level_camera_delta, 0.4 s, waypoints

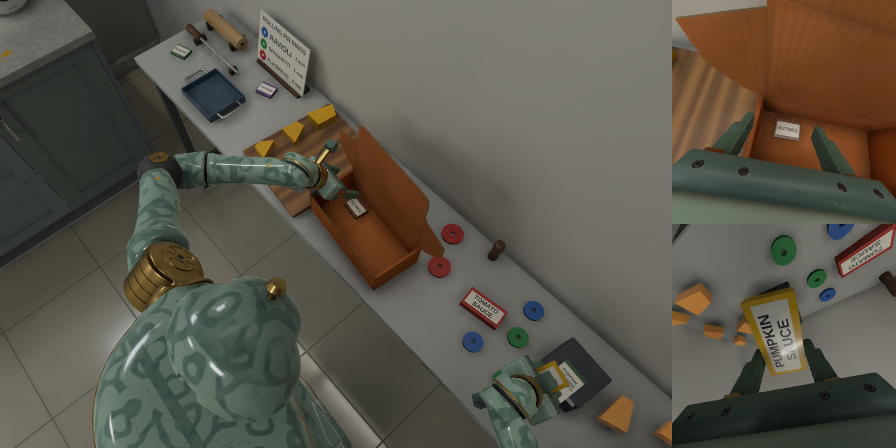R 408 1016 186, 62 72 30, -39 -4 92, 52. L 14 1098 705, 55 76 34, 55 -2 -84, 80. Base. Camera 1227, -1 88 47, 100 1 0

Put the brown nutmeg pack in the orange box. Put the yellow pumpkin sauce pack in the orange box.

R497502508499480494496 L460473512508498493500 B500500500
